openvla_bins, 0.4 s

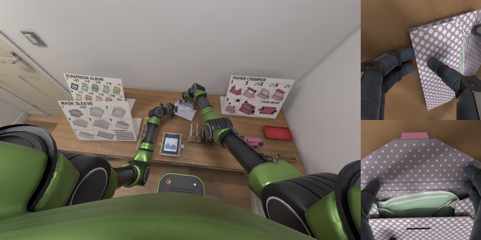R 63 -129 1009, 6 40 91, 92 32 -20, 119, tips 0 -68 145, 12 67 147, -12 68 147. L -46 -56 959, 28 17 94, 61 -79 -3, 17, tips 0 17 146, 12 -17 147, -12 -16 147. Base. Head 6 60. Camera 827, 0 -50 -87

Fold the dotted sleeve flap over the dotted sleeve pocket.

128 128 128 128 128 128 236 128 128 128 128 128 128 128 127 128 129 127 131 117 118 133 33 128 128 127 128 129 128 128 128 128 128 128 128 128 128
